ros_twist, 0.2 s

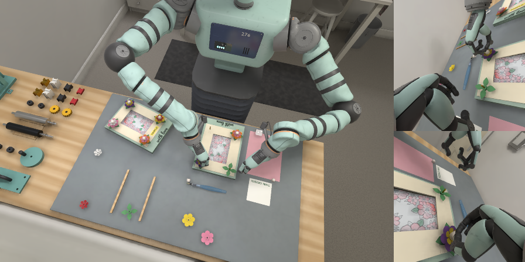R 484 -16 53, 0 1 -100, 72 70 1, 0, tips 14 33 90, 16 43 91, 6 36 62. L 484 157 99, 0 0 -100, -78 63 0, 20, tips 13 -17 91, 14 -62 91, 5 -37 63. Base. Camera 812 14 911, -46 -8 -88, -24 97 4

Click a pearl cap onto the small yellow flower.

right_twist: {linear: {x: 0.000, y: -0.001, z: -0.028}, angular: {x: 0.00, y: 0.00, z: 0.00}}
right_gripper: {position: 0.001}
right_thumb: {thumb_x: 0.000, thumb_y: 0.000, thumb_z: 0.000}
right_index: {index_x: 0.000, index_y: 0.000, index_z: 0.000}
right_middle: {middle_x: 0.000, middle_y: 0.000, middle_z: 0.000}
left_twist: {linear: {x: 0.000, y: 0.000, z: 0.000}, angular: {x: 0.00, y: 0.00, z: 0.00}}
left_gripper: {position: 0.020}
left_thumb: {thumb_x: 0.000, thumb_y: 0.000, thumb_z: 0.000}
left_index: {index_x: 0.000, index_y: 0.000, index_z: 0.000}
left_middle: {middle_x: 0.000, middle_y: 0.000, middle_z: 0.000}
cmd_vel: {linear: {x: 0.000, y: 0.000}, angular: {z: 0.00}}
